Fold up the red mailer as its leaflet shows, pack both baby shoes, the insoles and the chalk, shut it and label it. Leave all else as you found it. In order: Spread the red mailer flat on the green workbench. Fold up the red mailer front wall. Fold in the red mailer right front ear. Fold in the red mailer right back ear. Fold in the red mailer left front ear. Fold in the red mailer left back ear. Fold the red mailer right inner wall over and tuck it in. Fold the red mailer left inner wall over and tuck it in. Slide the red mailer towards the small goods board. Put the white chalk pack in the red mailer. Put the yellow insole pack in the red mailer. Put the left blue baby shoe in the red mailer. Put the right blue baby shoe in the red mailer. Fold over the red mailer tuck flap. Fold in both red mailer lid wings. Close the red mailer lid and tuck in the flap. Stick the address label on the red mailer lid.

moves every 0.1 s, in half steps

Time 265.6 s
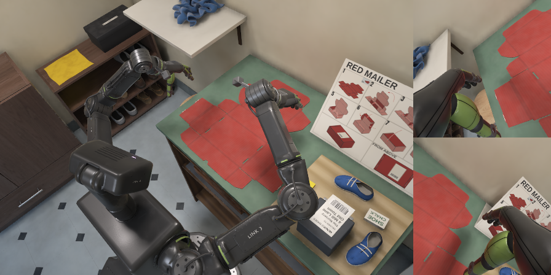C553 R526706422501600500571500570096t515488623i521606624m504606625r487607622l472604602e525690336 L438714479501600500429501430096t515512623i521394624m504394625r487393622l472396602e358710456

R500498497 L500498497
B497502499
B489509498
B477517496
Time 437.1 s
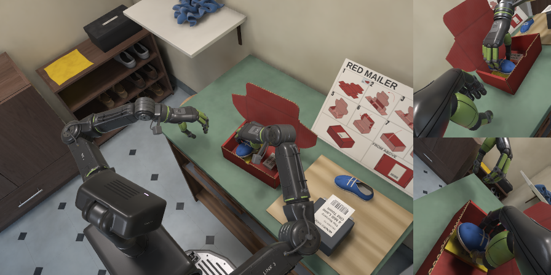C553 R497742416491598519425481564041t515520624i521577625m504575625r487573622l472573609e526720323 L455727428528596493407526473032t515477625i521430625m504430625r488429621l473427609e346708424

R503548497
R500526497
hold
Rt502516497i499488498m500496498r501498500
hold
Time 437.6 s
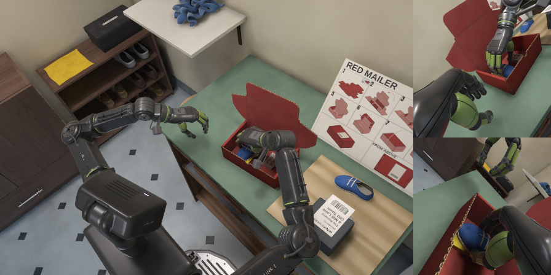C553 R497747417491598519425481564041t516520624i521577625m504574624r488573622l472573609e526725322 L455727428528596493407526473032t515477625i521430625m504430625r488429621l473427609e346708424

hold
hold
R501498496
hold
R501498496
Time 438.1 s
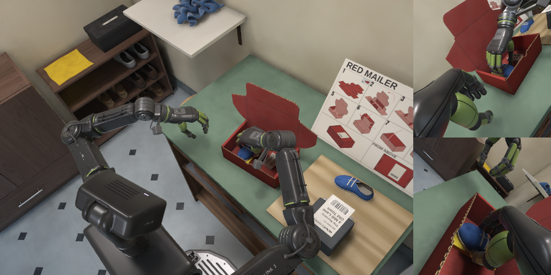C553 R497747416491598519425481563041t516520624i521577625m504574624r488573622l472573609e526725322 L455727428528596493407526473032t515477625i521430625m504430625r488429621l473427609e346708424

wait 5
Rt501513498i500491499m500498500
Rt501511498i500492499m500499500r500499500
Rt500505499i500496500
Rt500501500i500499500m500499500r500499500
Rt500498500i500502500m500502500r500502500l500502500
Rt500499500
Rt500499500r500502500l500502500
Rt500497500i500503500m500502500r500503500l500503500
Rr500503500l500503500
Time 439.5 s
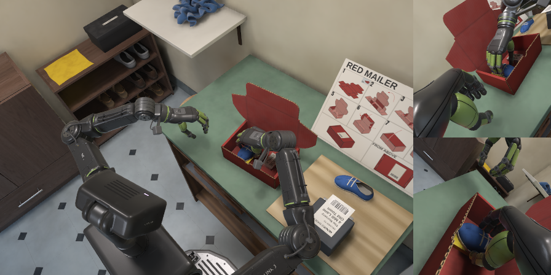C553 R498747416491598519425481564048t515516624i521581626m504577624r488576622l472577609e526725322 L455727428528596493407526473032t515477625i521430625m504430625r488429621l473427609e346708424

Rt500497500i500501500r500505500l500507500
Rt500498500i500499500m500501500
Ri500498500m500502501
Rt500496500i500501500m500504501r500504500l500504500
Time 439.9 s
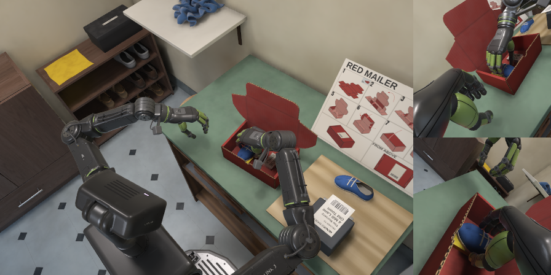C553 R498747416491598519425481564051t515514624i521580626m504579625r488581622l472583609e526725322 L455727428528596493407526473032t515477625i521430625m504430625r488429621l473427609e346708424

Ri500502500r500503500l500503500
Rm500503500
hold
Rt500497500i500503500m500504500r500503500l500502500
Rm500503500
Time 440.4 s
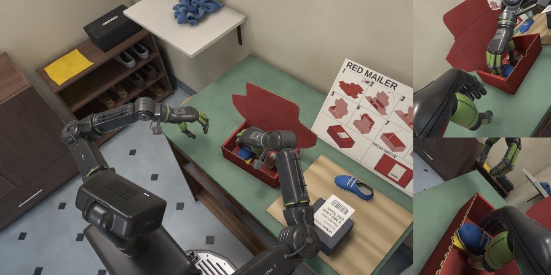C553 R498747416491598519425481564058t515510624i521583626m504583625r488584622l472586609e526725322 L455727428528596493407526473032t515477624i521430625m504430625r488429621l473427609e346708424

hold
Rl500501500
R500474497
R500432497
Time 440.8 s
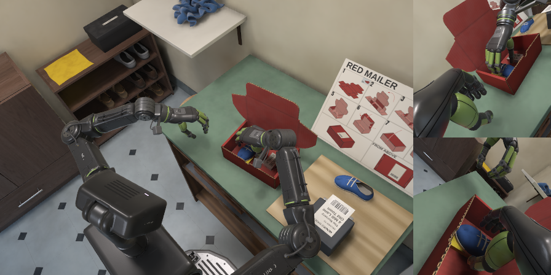C553 R498743416491598519425481564062t515508624i521585626m504585625r488586622l472588609e526724322 L455727428528596493407526473032t515477625i521430625m504430625r488429621l473427609e346708424

R509412487500504500500i500501500
R531426469499512499500e524454476
R556452451497520500500t500499500m500501500r500501500
R571474437497526500500
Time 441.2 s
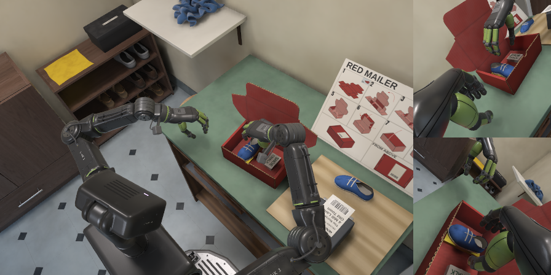C553 R504730411493598519431482570063t515508624i521586626m504586625r488586622l472588609e531715317 L455727428528596493407526473032t515477625i521430625m504430625r488429621l473427609e346708424

R578486433497530500500i500501500l500501500
R578490433494530500500
R576490434494530500500t500499500m500501500r500501500
R576490434496528499500
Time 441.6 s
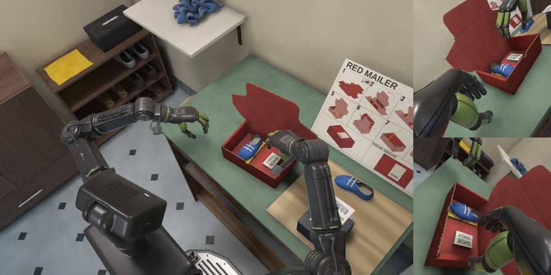C553 R524728394498599517451484586064t515507624i521587626m504587625r488587622l472590609e539715301 L455727428528596493407526473032t515477625i521430625m504430625r488429621l473427609e346708424

R578492433496530499500t500499500i500501500m500501500r500501500e520490431
R578492433496532502500e515490430
R575492439496532502500t500499500i500501500m500501500r500501500l500501500e511488437
R569494452494532500500
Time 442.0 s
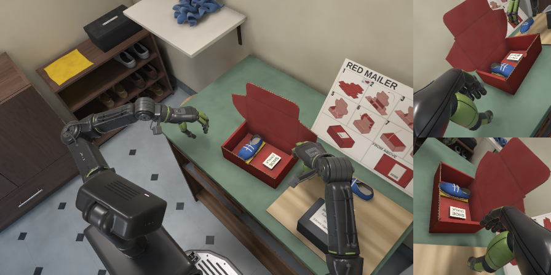C553 R541727381501599514474487596066t515506624i521587626m504587625r488588622l472590609e542713285 L455727428528596493407526473032t515477625i521430625m504430625r488429621l473427609e346708424

R562496465494534500500t500498500i500501500m500501500r500501500l500501500
R557496476496536499500m500501500
R552500482496536499500i500501500m500501500r500501500l500501500
R546500488496536499500i500501500m500501500
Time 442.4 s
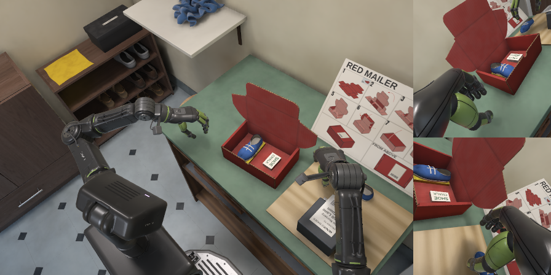C553 R552726376504599510497490599068t515505624i521588626m504588625r488589622l472591609e543711280 L455727428528596493407526473032t515477625i521430625m504430625r488429621l473427609e346709424

R543500491496536499500t500499500i500501500m500501500r500502500l500501500
R542502495494536500500i500501500m500501500r500501500
R541502497494536500500t500499500i500501500m500501500r500501500l500502499
R540502498496534499500t500499500m500501500
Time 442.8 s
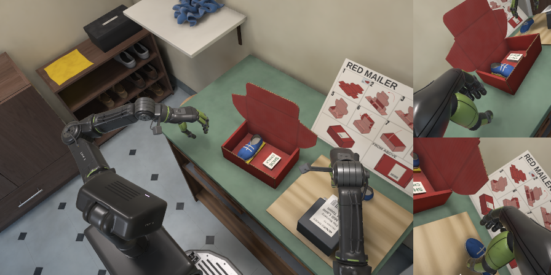C553 R563727375506600504528495596070t515504624i521589626m504590625r488590622l472592608e543709280 L455727428528596493407526473032t515477625i521430625m504430625r488429621l473427609e346709424

R540502498496534499500t500499500i500501500m500501500r500501500
R538502500496536499500t500499500m500501500
R538502500496536499500t500499500i500502500m500501500r500501500
R538502500496536499500t500499500m500501500r500501500l500501500
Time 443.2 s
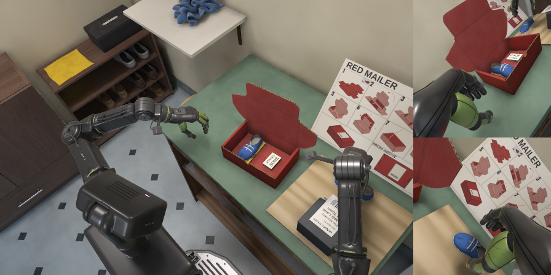C553 R572728375507600499553498585072t515503624i521591626m504591625r488591622l472593608e542708284 L455727428528596493407526473032t515477624i521430625m504430625r488429621l473427609e346709424

R538502500494534500500t500498500m500501500r500501500
R541502500494534500500m500501500r500501500
R531502499496528499500t500499500e497484521
hold
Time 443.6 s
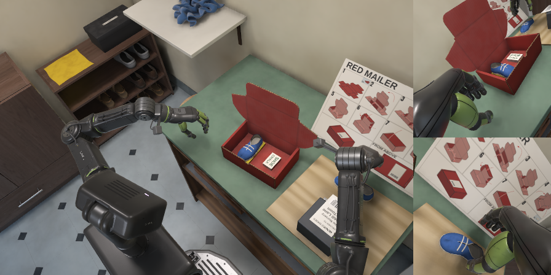C553 R579729375506600494570500572074t515502624i521591626m504591625r488592622l472593608e542705290 L455727428528596493407525473032t515477625i521430625m504430625r488429621l473427609e346708424

hold
hold
hold
R501532499500494500500
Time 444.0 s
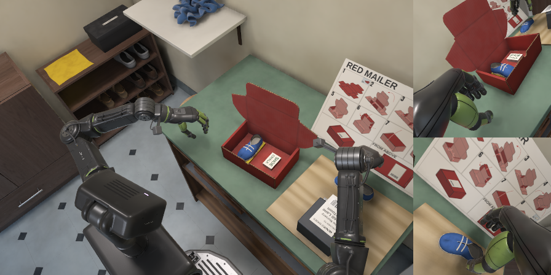C553 R579730375507600494570500571074t515502624i521591626m504591625r488592622l472593608e542704290 L455727428528596493407526473032t515477624i521430625m504430625r488429621l473427609e345707424

R499564499500490500500
R500578497
R500572497
R500556497501498501500
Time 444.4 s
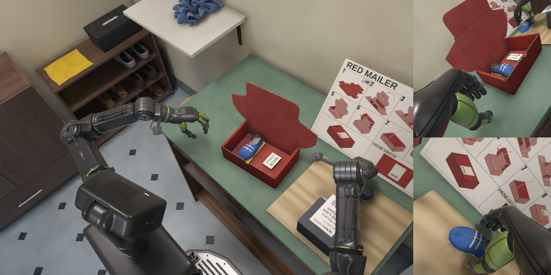C553 R579746375506600494567500574074t515502624i521591626m504591625r488592622l472593608e542713287 L455727428528596493407526473032t515477625i521430625m504430625r488429621l473427609e346707424

R499534499
R499514499
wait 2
Rt500502500i500498500m500498500r500498500l500498501
Rt500505500i500499500m500499500
Rt500502500i500498500m500498500
Rt500506500i500498500m500498500
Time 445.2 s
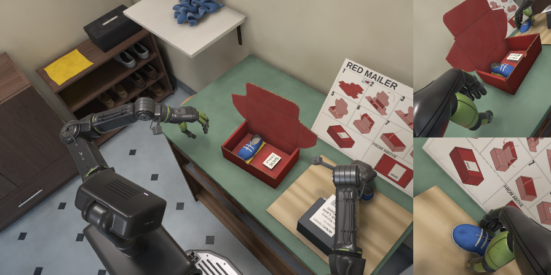C553 R579750375506600494566500575070t515505624i521590626m504590625r488590622l472592608e542715286 L455727428528596493407526473032t515477625i521430625m504430625r488429621l473427609e346707424

Rt500502500i500497500m500496500r500497500l500498501
Rt500504500i500499500m500499500
Rt500509500i500496500m500497500r500495500l500496501
Rt499500500i500501500m500499500
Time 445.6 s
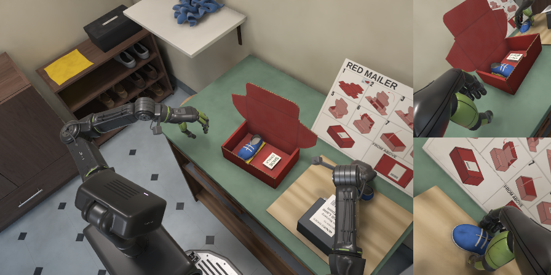C553 R579750375506600494566500575062t515510625i521587626m504587625r488587622l473589609e542715286 L455727428528596493407526473032t515477625i521430625m504430625r488429621l473427609e346707424

Rt500505500i500497500m500497500l500498500
Rt500497500
Rt500505500m500499500r500497500l500497500
Rt500500499i500497500m500496500
Rt500504500i500499500m500499500l500498500
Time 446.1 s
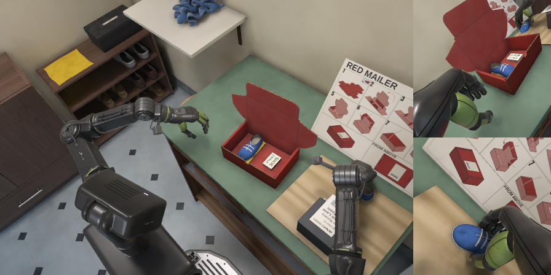C553 R579750375506600494566500575055t515514624i521584626m504583625r488582622l473584610e542715286 L455727428528596493407526473032t515477625i521430625m504430625r488429621l473427609e346707424

Rt500510499i500495500m500496500
Rt500502500i500499500m500499500r500497500l500498500
Rt500506500i500496500m500497500
Rt501511498i500493499m500495499r500496500l500496500
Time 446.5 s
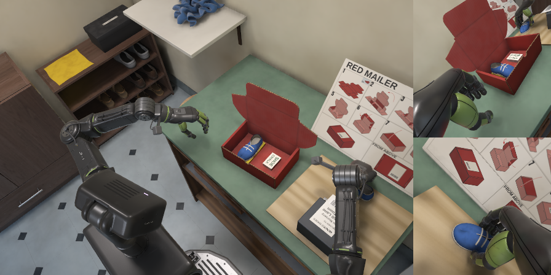C553 R579750375506600494566500575046t515519624i521581626m504581625r488580622l473582610e542715286 L455727428528596493407526473032t515477625i521430625m504430625r488429621l473427609e346707424

Rt501516497i500490499m500494499r500497500
Rm500495499r500496500l500495500
Rt501514497i499490499m500494499r500495500l500495500
hold
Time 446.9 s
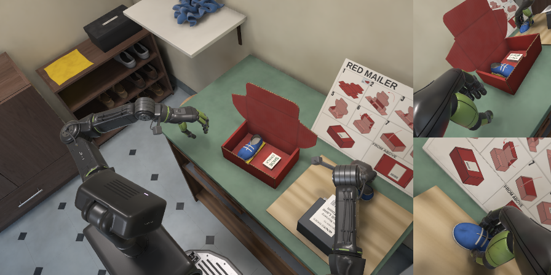C553 R579750375506600494566500575042t516522624i521579625m504579625r488575622l473576609e542715286 L455727428528596493407526473032t515477625i521430625m504430625r488429621l473427609e346707424

Rt501514497i500489498m500494499r500497499
Rt500515497i500489499
hold
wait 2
R500494497
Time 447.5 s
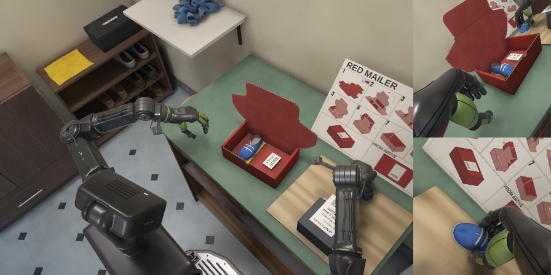C553 R579749375506600494566500575042t516521624i521579626m504578625r488574621l473575609e542715286 L455727428528596493407526473032t515477625i521430625m504430625r488429621l473427609e346707424

R500470497
R499440499
R499414499e502456510
R499408499
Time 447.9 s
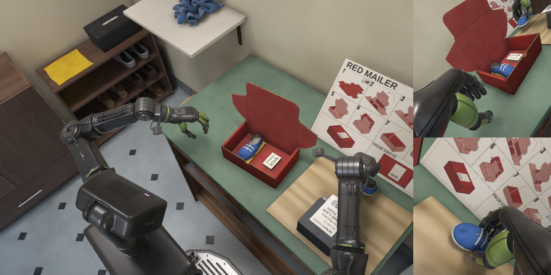C553 R579736375506600494567500575042t515521624i521579626m504578625r488574621l473575609e542709287 L455727428528596493407526473032t515477624i521430625m504430625r488429621l473427609e346708424

R500438497
hold
R500498497
hold
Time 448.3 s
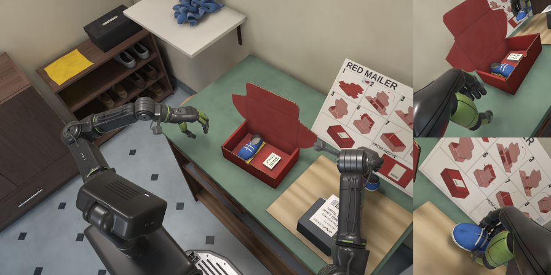C553 R579731375506600494567501575042t515521624i521579626m504578625r488574621l473575609e542706289 L455727428528596493407526473032t515477625i521430625m504430625r488429621l473427609e346709424

R497494497501498499500
R486482498501488499500
R472470498500476500500
R463476496500470500500
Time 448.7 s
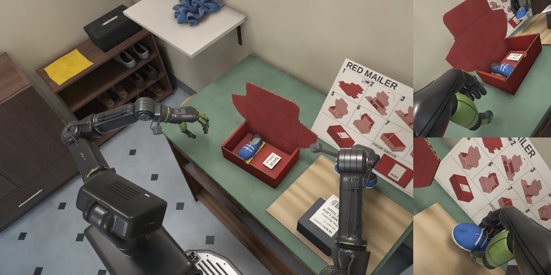C553 R576728375507600495559500581042t515521624i521579626m504578625r488574621l473575609e542705288 L455727428528596493407526473032t515477625i521430625m504430625r488429621l473427609e346709424

R460488496500466500500
R459496498500464500500
R459498498500464500500
R459498498500464500500
